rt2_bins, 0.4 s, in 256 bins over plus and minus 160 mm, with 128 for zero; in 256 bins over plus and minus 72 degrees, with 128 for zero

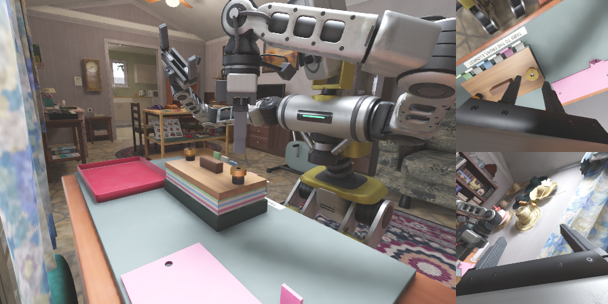R 458 -194 376, 39 76 52, 34 -64 68, 110. L 465 78 166, 0 0 -100, 63 77 0, 44. Base. Camera 741 407 255, -59 -77 -24, -80 60 2

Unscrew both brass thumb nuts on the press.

0 167 165 123 204 189 200 0 128 128 128 128 128 128 154 128 128 128
